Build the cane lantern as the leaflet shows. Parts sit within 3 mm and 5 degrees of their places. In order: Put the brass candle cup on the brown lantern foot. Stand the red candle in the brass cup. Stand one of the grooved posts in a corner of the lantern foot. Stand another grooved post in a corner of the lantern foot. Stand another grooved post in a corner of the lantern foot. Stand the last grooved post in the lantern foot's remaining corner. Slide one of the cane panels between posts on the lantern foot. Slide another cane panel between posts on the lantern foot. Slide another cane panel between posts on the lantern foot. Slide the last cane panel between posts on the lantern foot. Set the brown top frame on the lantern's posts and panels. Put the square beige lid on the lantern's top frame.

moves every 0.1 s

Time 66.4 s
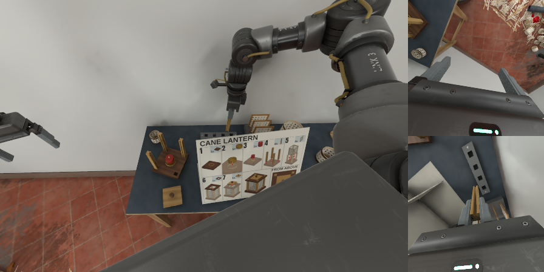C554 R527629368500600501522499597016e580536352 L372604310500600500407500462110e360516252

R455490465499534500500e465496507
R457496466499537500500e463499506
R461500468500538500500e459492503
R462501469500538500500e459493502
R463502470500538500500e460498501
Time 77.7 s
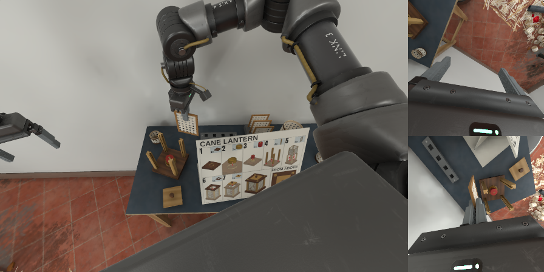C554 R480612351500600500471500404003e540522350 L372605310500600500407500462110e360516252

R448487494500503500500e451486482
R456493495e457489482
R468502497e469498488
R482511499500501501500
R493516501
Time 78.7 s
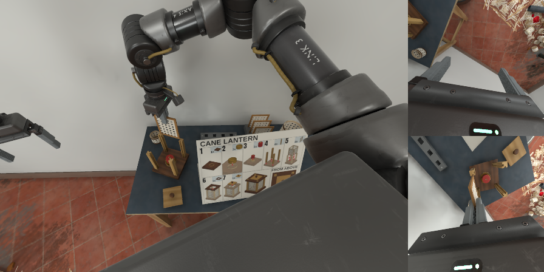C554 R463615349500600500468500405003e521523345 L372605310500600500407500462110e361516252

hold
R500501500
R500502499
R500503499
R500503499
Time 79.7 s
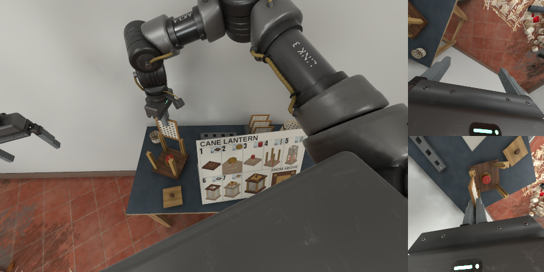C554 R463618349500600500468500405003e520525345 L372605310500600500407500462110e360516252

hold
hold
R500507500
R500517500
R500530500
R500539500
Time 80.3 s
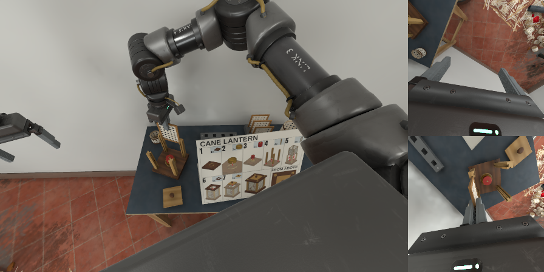C554 R463626349500600500468500405003e519530346 L372605310500600500407500462110e360516252

R500545500e493529503
R500546500e493529502
R501545500
R501541500
R500531500
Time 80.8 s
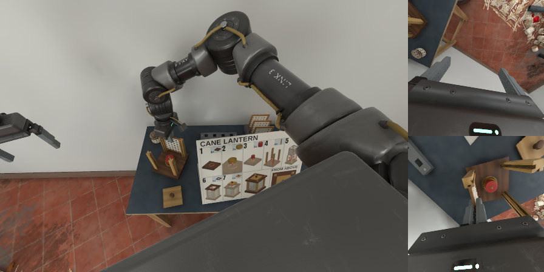C554 R463648349500600500468500405003e516545347 L372605310500600500407500462110e361516252

R500519500
R500507500
R500502499
hold
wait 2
R500500500500500500521
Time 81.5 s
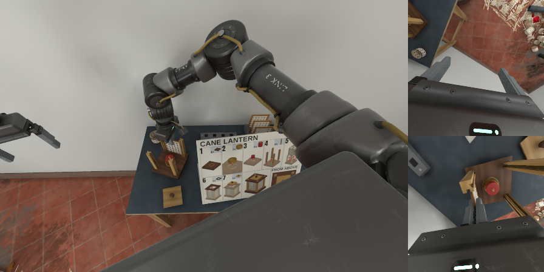C554 R463651349500600500468500405003e515549347 L372605310500600500407500462110e360516252

hold
hold
hold
hold
hold
R501496500
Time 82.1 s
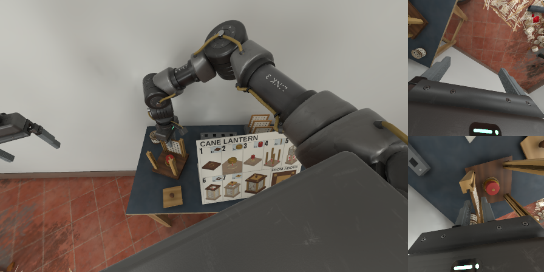C554 R463651349500600500468500405024e515549347 L372605310500600500407500462110e361516252

R501489500
R501476500
R503463501500499500500e508470501
R513459502
R526463505500498500500
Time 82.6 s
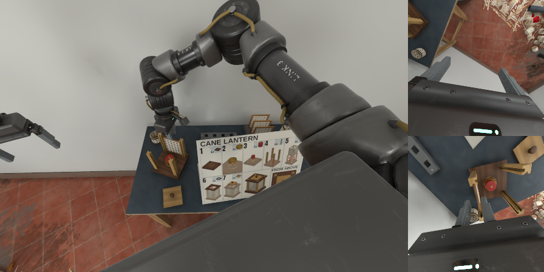C554 R467637350500600500469500405024e519539348 L372605310500600500407500462110e361516252

R541474507500498500500
R552485510500497500500
R558495511500496500500e554489512
R559501511500495500500e553493509
R558505511500494499500e552497507
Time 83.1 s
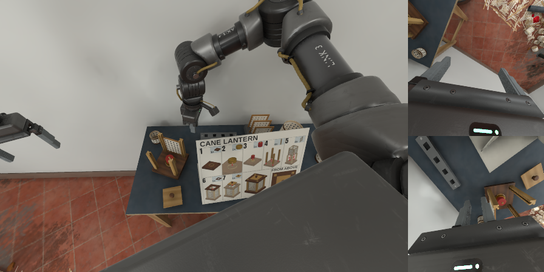C554 R493632354499600501475500403024e543531353 L372605309500600500407500462110e360516252

R557506510500494499500e551499504
R558506511500493500500
R559506511499493500500
R559506511499492499500e558511497
R558506511500492499500
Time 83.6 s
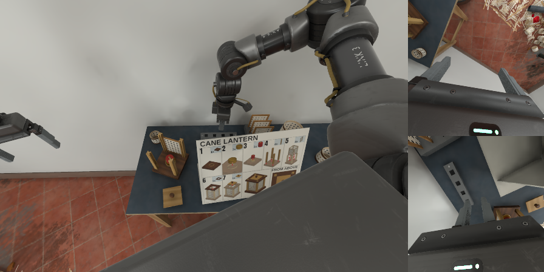C554 R522635360500600500488500401024e571533354 L372605310500600500407500462110e360516252

R558506511500493500500e556516490
R559506511500494500500e556516486
R559506510500494500500
R558506510501495499500
R557506511501496499500
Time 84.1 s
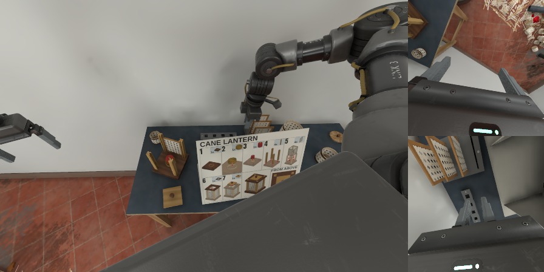C554 R551639365500600500498500400024e598540346 L372605309500600500407500462110e360516252

R558506511500496500500e544514476
R553507510500497500500
R545511508
R531520506500499499500
R515531503e506522498
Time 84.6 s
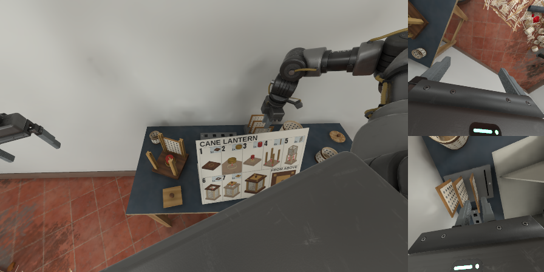C554 R572645369500600500502500400024e614546337 L372605310500600500407500462110e360516252

R503533501e498522503
R500529500e495516504
R499517501
hold
R500501499
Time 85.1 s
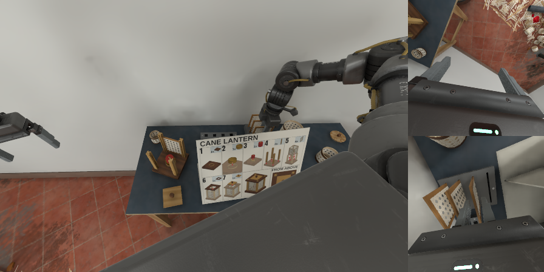C554 R573654369500600500502500400024e613552338 L372604309500600500407500462110e360516252

hold
hold
R500500500500500500476
hold
hold
hold
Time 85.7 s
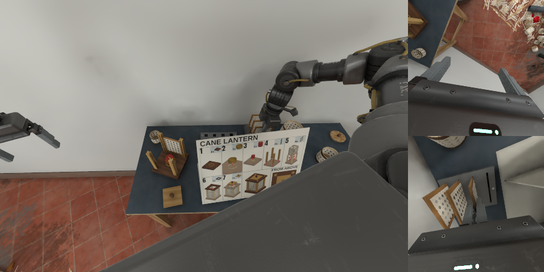C554 R573654369500600500502500400004e613552338 L372604310500600500407500462110e360516252

hold
hold
R500498500
R500492500
R500483500
R498468500501499500500
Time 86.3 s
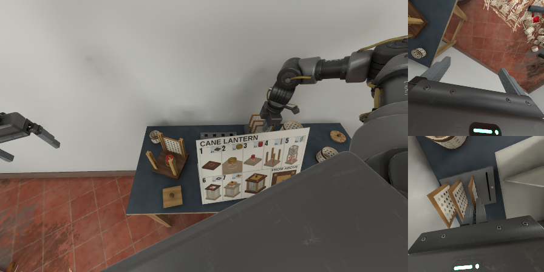C554 R573650369500600500502500400003e614551337 L372604309500600500407500462110e360516252

R495455499501498500500
R483451496500496500500
R470455492499494500500
R456464490499492500500e477479515
R449473489500490500500e467475519
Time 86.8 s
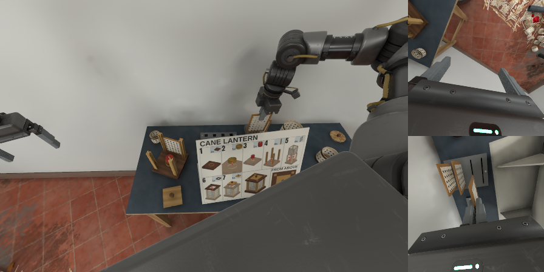C554 R560629366500600500511500401003e612542338 L372605310500600500407500462110e360516252

R445480488500488499500e458474522
R444484487500486500500e454478521
R443486486499484500500e454481519
R443487486499482501500
R442487486500480500500
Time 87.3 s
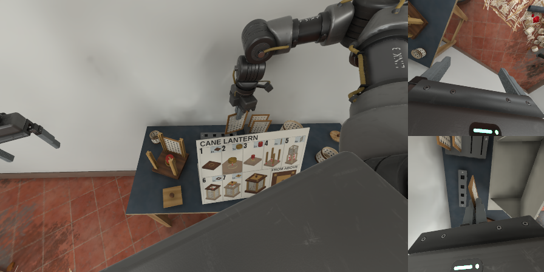C554 R532621360500600500538500407003e589531348 L372604310500600500407500462110e360516252

R442487487500479500500
R442487487500478500500
R443487487500477501500e447486505
R443487487500476501500
R443487487500477500500
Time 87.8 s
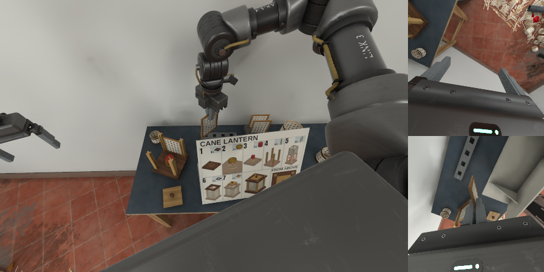C554 R503615353500600500571500429003e562525352 L372605310500600500407500462110e360516252

R443487487500479500500
R443487487500480500500
R443487487500482501500e447490489
R443487487500484500500e447489485
R443486487500487500500e447490482
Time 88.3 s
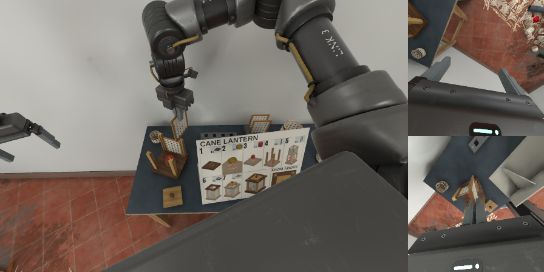C554 R474609347501600500589499455003e535520348 L372605309500600500407500462110e360516252

R444487487500489500500e448493479
R444491487500491501500e449497477
R447497488500493501500
R459508491501495501500
R474519494501496500500
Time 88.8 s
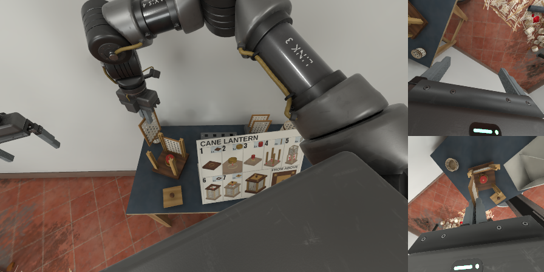C554 R450608342500600501594500467003e510519338 L372605310500600500407500462110e361516252

R488524497
R497521500
R501512500500500501500
hold
hold
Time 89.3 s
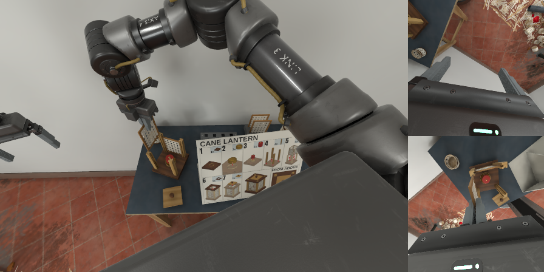C554 R448614341500600500595500468003e506525337 L372605309500600500407500462110e360516252

hold
R500500500
R500501501
R499502501
R499502501
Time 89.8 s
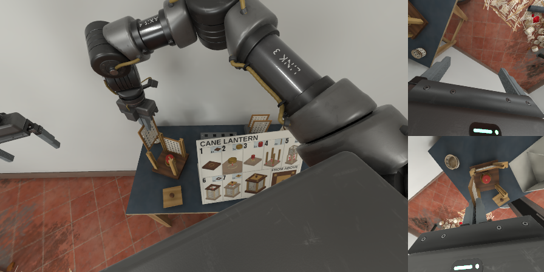C554 R447615341500600500595500468003e506525337 L372605309500600500407500462110e360516252

R499503500
R500504500
R500505500
R501505500
R501505500
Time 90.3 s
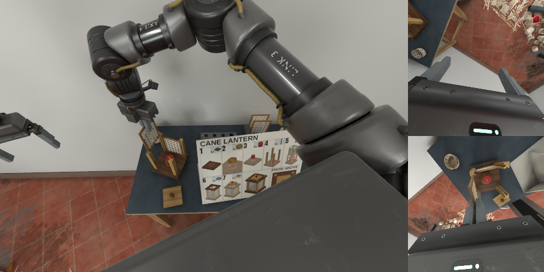C554 R447617341500600501595500468003e505527337 L372605310500600500407500462110e361516252

hold
R500501500
hold
hold
R500508500
R500517500
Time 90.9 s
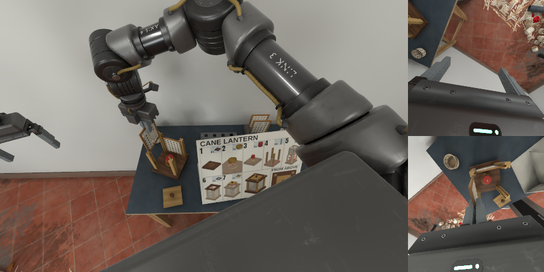C554 R447620341500600500595500468003e505528338 L372605310500600500407500462110e360516252

R500530500
R500539500
R500546500
R501546500
R500544500500500500500e493529499
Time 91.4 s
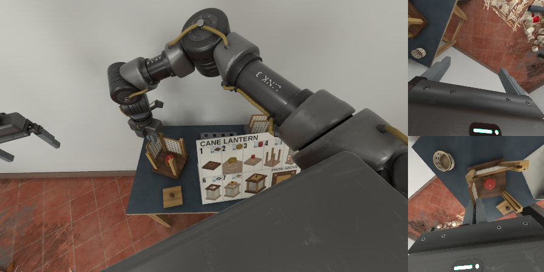C554 R447640341500600500595500468003e503541339 L372605309500600500407500462110e361516252

R500541499e493527498
R500530499e495520498
R500519499
R500508500
hold
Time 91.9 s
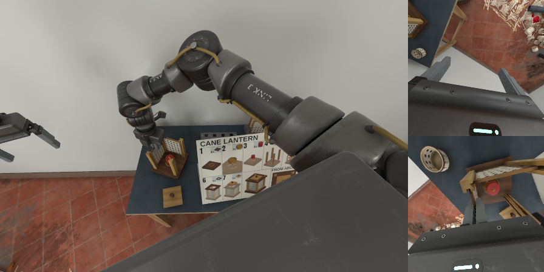C554 R447651341500600500595500468003e500551338 L372605310500600500407500462110e360516252

hold
hold
R500500500500500500521
hold
hold
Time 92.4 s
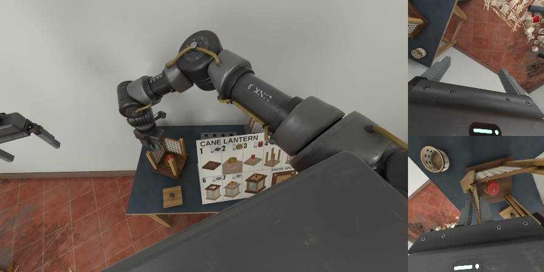C554 R447651341500600500595500468019e500551338 L372605310500600500407500462110e361516252

hold
hold
hold
R500496500
R500489500
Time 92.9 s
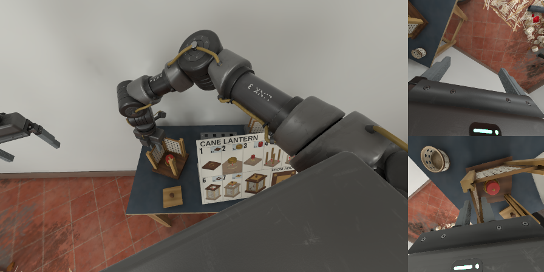C554 R447650341500600500595500468024e500550338 L372605310500600500407500462110e361516252

R501479500
R504469501500501500500
R512465504500502500500
R526470508499504500500
R540480512499506500500
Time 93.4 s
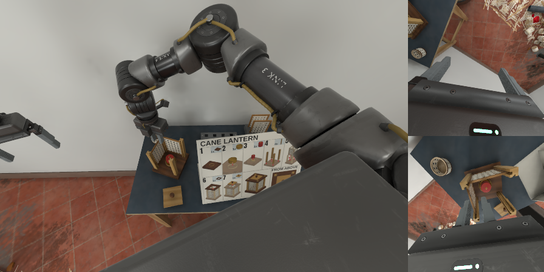C554 R452637343500600500594500466024e507540342 L372605310500600500407500462110e361516252

R551488516500508500500e547486523
R555494517500509500500e549489521
R556497517500511500500
R556498516499513500500
R556497517500515499500
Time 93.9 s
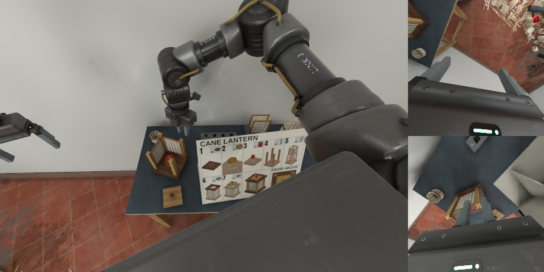C554 R481634351499600500585500448024e533536352 L372605310500600500407500462110e361516252

R556497517500517499500
R555497517500519500500e552497506
R555498516499521500500e553496503
R555497517500522500500e554497500
R556497517500522500500
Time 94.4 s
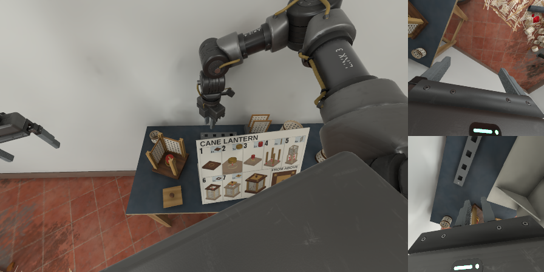C554 R509632360499600500562501422024e560534355 L372604310500600500407500462110e361516252

R556497517500522499500
R556498516499522499500
R555498517500522500500
R555498517500520500500e548501487
R556497517500518500500e544499485
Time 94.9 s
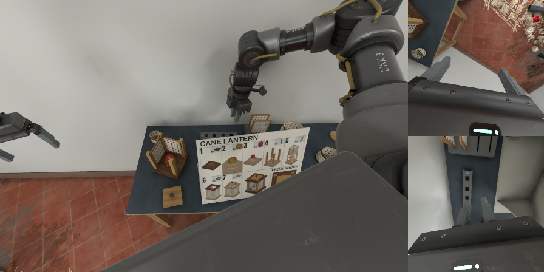C554 R536631368500600500530500405024e586536350 L372604310500600500407500462110e360516252

R556497516500516499500
R556498517500514499500
R554503517500512500500
R554508517500510500500
R548517514501508500500
